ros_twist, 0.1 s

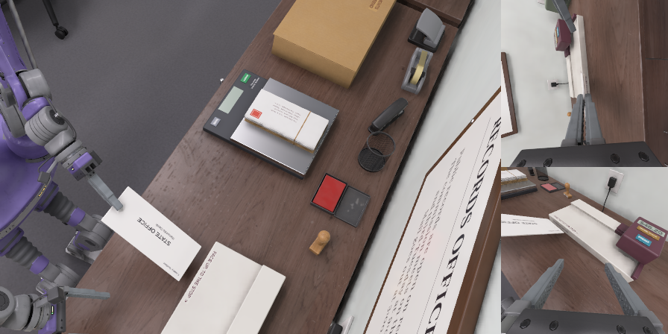R 470 -192 133, 62 45 -64, 62 -78 5, 80. L 351 30 159, 85 -20 -48, -49 0 -87, 3. Camera 767 -311 1274, -15 46 -87, 88 46 10

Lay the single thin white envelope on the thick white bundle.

right_twist: {linear: {x: 0.000, y: 0.000, z: 0.000}, angular: {x: 0.00, y: 0.00, z: 0.00}}
right_gripper: {position: 0.080}
left_twist: {linear: {x: 0.073, y: 0.215, z: 0.035}, angular: {x: 0.04, y: -0.03, z: 0.20}}
left_gripper: {position: 0.000}
